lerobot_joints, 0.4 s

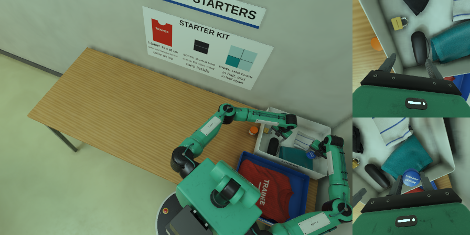R joints 90 26 -94 59 93 -86 28, 768 -222 988, 1 2 -100, 8 -100 -2, 48. L joints 83 8 -84 62 82 -91 54, 714 6 966, 0 0 -100, 2 -100 0, 83. Torso joints 657. Base. Camera -203 25 2303, 34 34 -88, 74 -67 3
{"right_j1.pos": 90.4, "right_j2.pos": 26.0, "right_j3.pos": -93.9, "right_j4.pos": 58.7, "right_j5.pos": 92.6, "right_j6.pos": -85.9, "right_j7.pos": 27.9, "right_grip.pos": 44, "left_j1.pos": 83.3, "left_j2.pos": 8.5, "left_j3.pos": -84.1, "left_j4.pos": 61.5, "left_j5.pos": 81.6, "left_j6.pos": -90.5, "left_j7.pos": 53.8, "left_grip.pos": 75, "t1.pos": 657.5, "forward.pos": 0.0, "left.pos": 0.0, "turn_left.pos": 0.0}

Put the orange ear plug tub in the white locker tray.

{"right_j1.pos": 90.4, "right_j2.pos": 26.0, "right_j3.pos": -93.9, "right_j4.pos": 58.8, "right_j5.pos": 92.5, "right_j6.pos": -85.9, "right_j7.pos": 28.0, "right_grip.pos": 41, "left_j1.pos": 83.0, "left_j2.pos": 12.7, "left_j3.pos": -83.9, "left_j4.pos": 65.2, "left_j5.pos": 81.7, "left_j6.pos": -90.7, "left_j7.pos": 36.7, "left_grip.pos": 75, "t1.pos": 657.5, "forward.pos": 0.1, "left.pos": 0.0, "turn_left.pos": 0.0}
